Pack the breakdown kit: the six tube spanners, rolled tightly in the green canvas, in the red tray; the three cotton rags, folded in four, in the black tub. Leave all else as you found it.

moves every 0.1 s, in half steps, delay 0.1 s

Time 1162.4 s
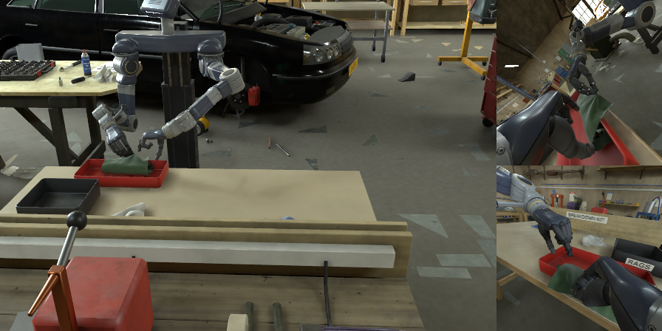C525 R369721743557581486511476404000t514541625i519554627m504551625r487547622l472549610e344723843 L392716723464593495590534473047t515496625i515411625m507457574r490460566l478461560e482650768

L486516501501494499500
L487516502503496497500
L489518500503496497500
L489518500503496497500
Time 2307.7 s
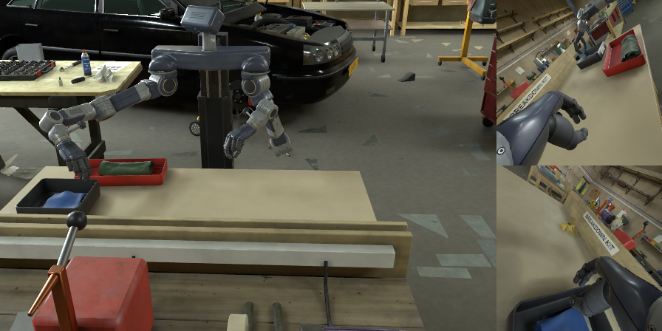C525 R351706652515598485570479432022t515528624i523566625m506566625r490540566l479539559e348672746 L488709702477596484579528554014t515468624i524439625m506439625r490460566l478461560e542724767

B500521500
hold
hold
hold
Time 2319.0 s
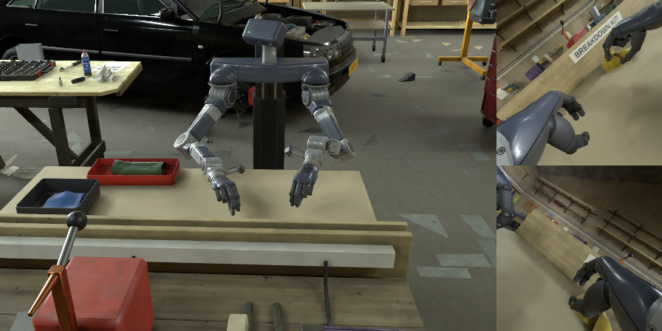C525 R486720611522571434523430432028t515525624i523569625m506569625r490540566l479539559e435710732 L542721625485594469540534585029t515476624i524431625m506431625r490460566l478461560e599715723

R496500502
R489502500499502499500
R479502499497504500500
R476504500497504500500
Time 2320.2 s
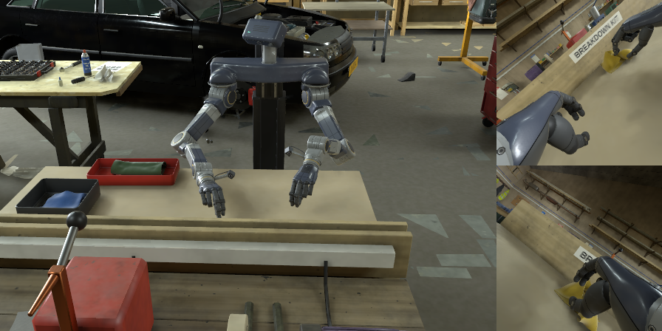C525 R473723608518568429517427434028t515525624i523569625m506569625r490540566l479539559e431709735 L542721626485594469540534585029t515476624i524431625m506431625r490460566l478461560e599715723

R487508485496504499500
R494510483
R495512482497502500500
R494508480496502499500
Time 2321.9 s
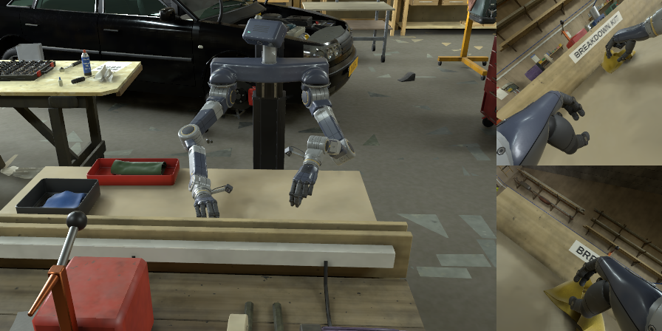C525 R470727593517564425514423437028t515525624i523569625m506569625r490540566l479539559e440697722 L542721625485594469540534585029t515476624i524431625m506431625r490460566l478461560e599715723

hold
hold
R500498506
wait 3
R500498506
R499500510499500501500
R498500514
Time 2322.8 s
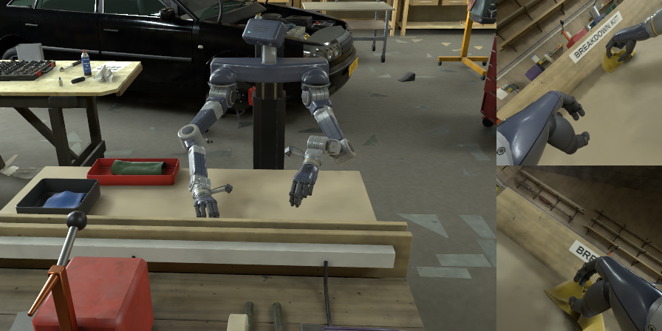C525 R470727594517564425514423437028t515525624i523569625m506569625r490540566l479539559e439698723 L542721625485594469540534585029t515476624i524431625m506431625r490460566l478461560e599715723

R498500517
R499502516
R496504513
R498506509497498500500
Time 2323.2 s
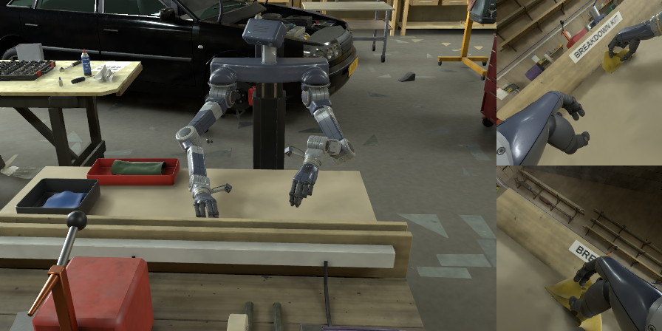C525 R469727597516564425514423437028t515525624i523569625m506569625r490540566l479539559e437700725 L542721626485594469540534585029t515476624i524431625m506431625r490460566l478461560e599715723

R497510503
R499510499
R500504494499500499500
R501500493
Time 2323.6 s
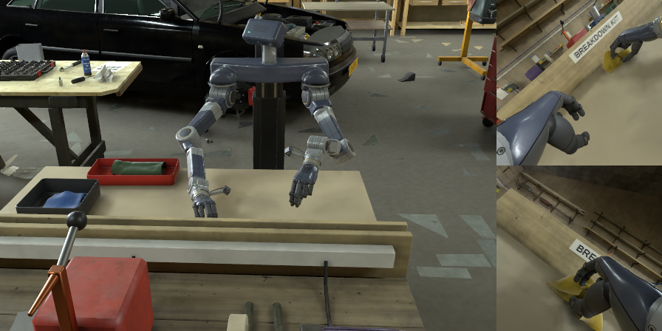C525 R468730596517563424514422439028t515525624i523569625m506569625r490540566l479539559e439700724 L542721625485594469540534585029t515476624i524431625m506431625r490460566l478461560e599715723

R501498490497500500500
R504498490497500500500
R502498491
R502498491
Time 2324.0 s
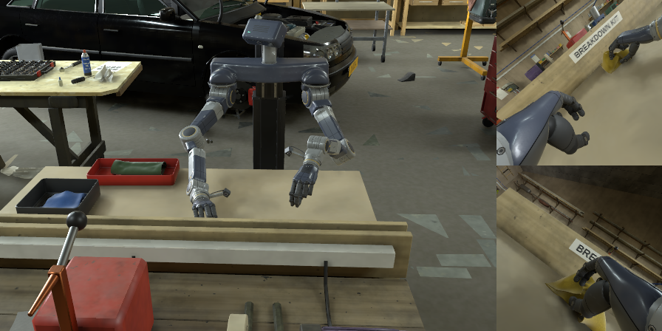C525 R468730593517562423514421440028t515525624i523569625m506569625r490540566l479539559e443698721 L542721625485594469540534585029t515476624i524431625m506431625r490460566l478461560e599715723

R502494491
R504494493
R504494493
R503494497
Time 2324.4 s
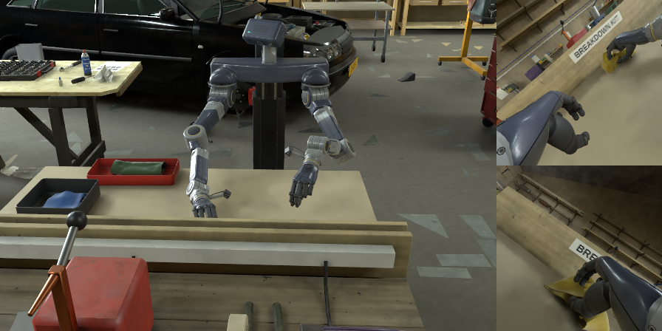C525 R469730591517562423514421440028t515525624i523569625m506569625r490540566l479539559e448696718 L542721625485594469540534585029t515476624i524431625m506431625r490460566l478461560e599715723

R503496500
hold
hold
hold
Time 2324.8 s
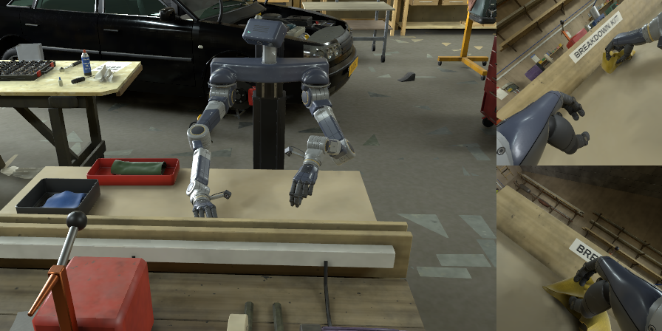C525 R469729590517562423514421440028t515525624i523569625m506569625r490540566l479539559e449695717 L542721625485594469540534585029t515476624i524431625m506431625r490460566l478461560e599715723

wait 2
R502498507t500505500i500495500m500495500
R500500508
R500502508t500505500i500495500m500495500
R500502508t500504500i500495500m500495500
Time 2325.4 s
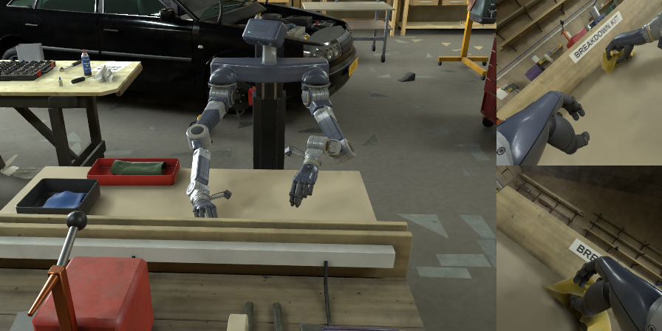C525 R469729590517562423514421440020t515530624i523564625m506564625r490540566l479539559e448696718 L542721625485594469540534585029t515476624i524431625m506431625r490460566l478461560e599715723

R499502507t500504500i500495500m500495500
R499502507t500504500i500494500m500495500
R500502508t500505500i500494500m500495500
R500502508t499505500i500494500m500495500
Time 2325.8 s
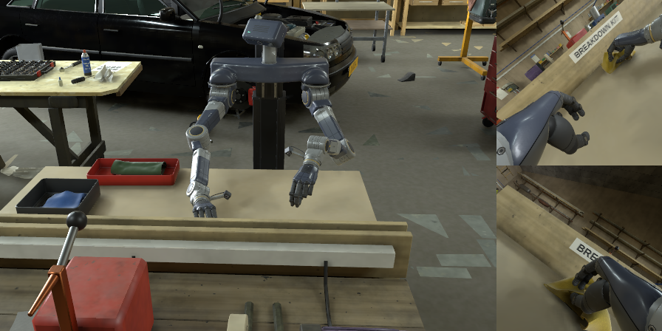C525 R469730591517562423514421440009t516534625i523558626m506558625r490540566l479539559e448696718 L542721625485594469540534585029t515476624i524431625m506431625r490460566l478461560e599715723

R500502508t499505500i500494500m500495500
Rt500505500i500494500m500495500
R500500506t500505500i500494499m500494500
Rt500507499i500494498m500494499
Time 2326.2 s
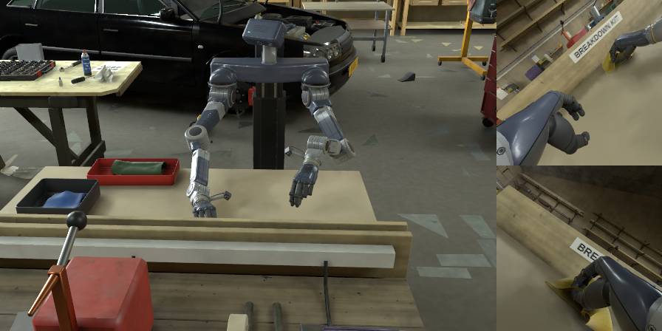C525 R469731591517562423514421440000t515539625i524552626m507553626r490540566l479539559e447697719 L542721625485594469540534585029t515476624i524431625m506431625r490460566l478461560e599715723

Rt500506499i500497499m500497499
Rt501514495i498493497m499493496r500500498l500500499
Rt502523490i496489495m498489493r500500497l501500497
Rt503529487i495485494m498485491
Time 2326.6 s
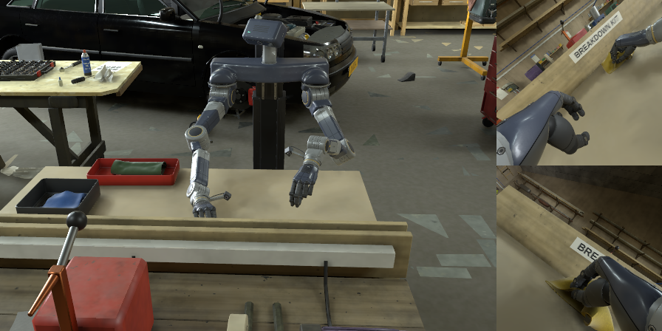C525 R469732591517562423514421440000t515539625i525550625m507552627r490540565l478539559e447697719 L542721625485594469540534585029t515476624i524431625m506431625r490460566l478461560e599715723

Rr500500497l501501497
Rr500500497
Rl500500498
Rr499500497l500500498
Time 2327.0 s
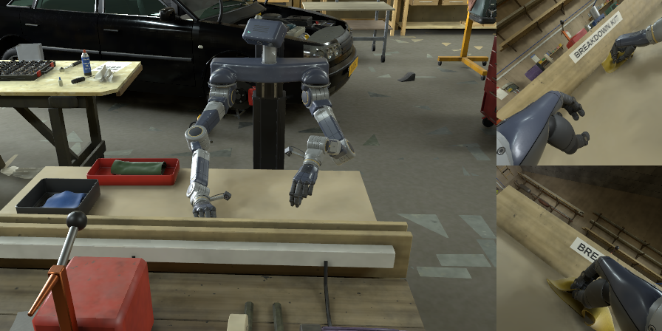C525 R469731591517562423514421440000t513540625i523549625m504551626r491540561l479540555e447697719 L542721625485594469540534585029t515476624i524431625m506431625r490460566l478461560e599715723

R500496506l500500498
R502492507r500501497l500501498
R500486508503500500500l500501498
R499482510506500500500r500501498
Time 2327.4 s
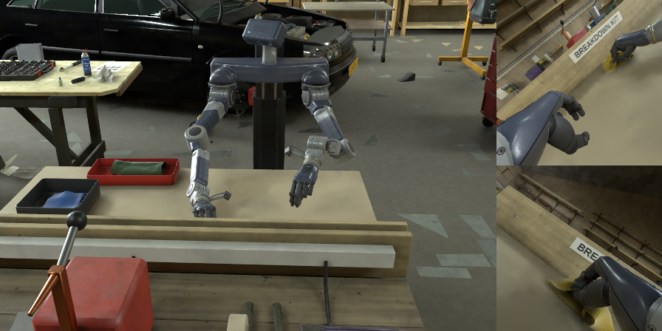C525 R469731592517562424514422440000t513540625i523549625m504551626r490541558l479541553e445697720 L542721625485594469540534585029t515476624i524431625m506431625r490460566l478461560e599715723

R499480513507502501500r500501498l500501499
R501480514506502503500l500501499
R499478516506500503500r499501499
R499478516507500501500r499502499
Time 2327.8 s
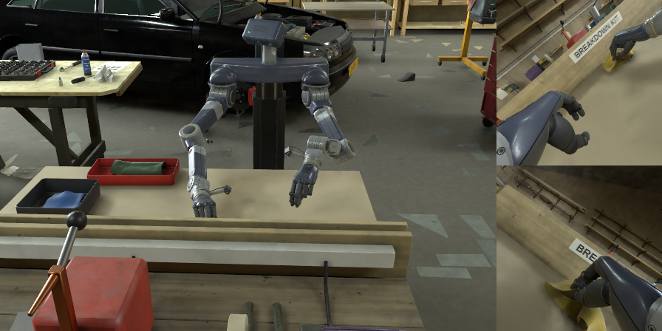C525 R468727593516566426514425436000t513540625i523549625m504551626r490542556l478542551e439696722 L542721625485594469540534585029t515476624i524431625m506431625r490460566l478461560e599715723

R499478516510500501500
R501480514510500501500
R501480514509500502500
R501480517507500501500
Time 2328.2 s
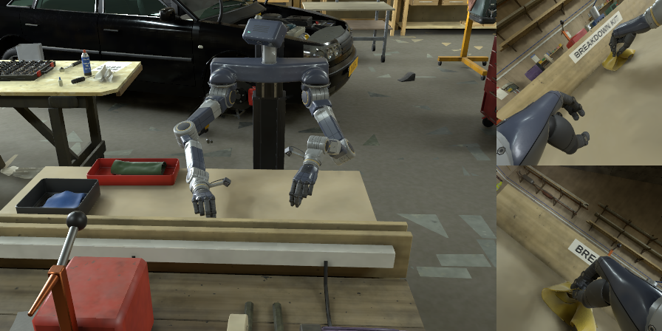C525 R468723596515571431515429431000t513540625i523549625m504551626r490543556l478542551e434692723 L542721625485594469540534585029t515476624i524431625m506431625r490460566l478461560e599715723

R501480517507498501500
R499482516509498502500
R501484514507500501500
R502488513504500501500
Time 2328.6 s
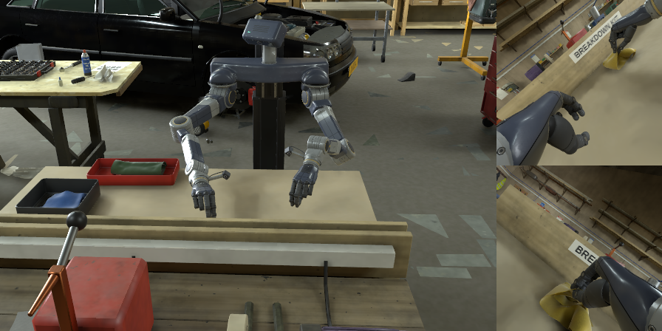C525 R467719599514575435516434427000t514540625i523549625m504551626r490543556l478542551e430685724 L542721625485594469540534585029t515476624i524431625m506431625r490460566l478461560e599715723

R500492508504500501500
R503494506
hold
hold
